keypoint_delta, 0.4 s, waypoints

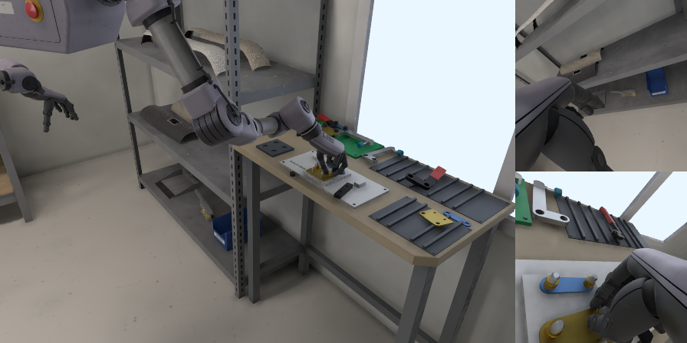R 226 599 1071, 5 100 -1, 99 -5 -16, 9, tips 15 34 124, 21 54 125, 5 61 125, -12 43 56, -28 40 51. L -672 512 1254, 0 100 0, -40 0 -92, 96, tips 15 12 123, 26 -105 124, 5 -106 125, -16 -106 122, -40 -102 103. Base. Camera 628, 0 49 87, 100 0 0

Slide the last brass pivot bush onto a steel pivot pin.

R500500500479501503520499496t500489500i501514500m500506499r500499505l500499504 L500500500
